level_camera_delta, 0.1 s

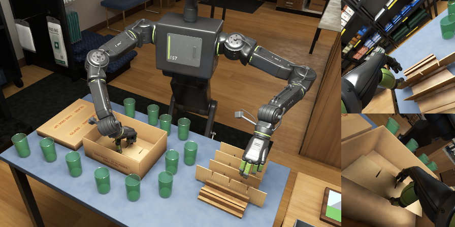R -172 933 1006, 3 100 1, 49 -2 87, 59, tips 15 10 124, 24 85 125, 6 83 125, -10 42 58, -22 41 53. L 302 819 763, -1 100 -5, 49 5 87, 20, tips 15 -29 124, 23 -64 125, 7 -64 126, -10 -40 66, -22 -39 60. Base. Camera 981, 2 60 80, 100 -3 0

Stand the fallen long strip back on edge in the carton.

R500487500500500500485t501504500i500498500m500500500r500500500l501499501 L500500500500500500501t500500500i500500500m500500500r500500500l500500500 B500500500
